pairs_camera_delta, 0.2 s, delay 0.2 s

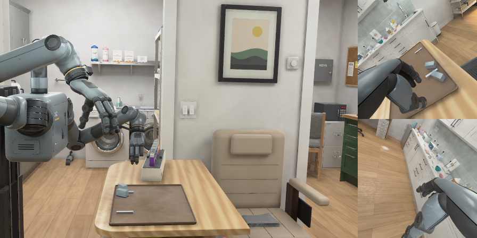R -226 22 1055, -3 99 14, 86 9 -51, 96, tips 17 -13 122, 29 106 123, 6 107 125, -18 107 121. L -213 196 1803, -3 100 9, -15 -9 98, 34, tips 17 -21 123, 26 -72 124, 6 -72 125, -13 -40 66. Base. Camera 1424, 3 -99 -13

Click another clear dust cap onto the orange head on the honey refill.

R: position x=+0 y=+0 z=+0 thumb thumb_x=+0 thumb_y=+0 thumb_z=+0 | L: position x=-26 y=+51 z=-101 rotation rx=-1.1 ry=+25.1 rz=+3.6 thumb thumb_x=-1 thumb_y=+0 thumb_z=+0 index index_x=+0 index_y=+0 index_z=+0 middle middle_x=+0 middle_y=+0 middle_z=+0 ring ring_x=+0 ring_y=-1 ring_z=-1 | base forward=+0 left=+0 turn_left=+0.0
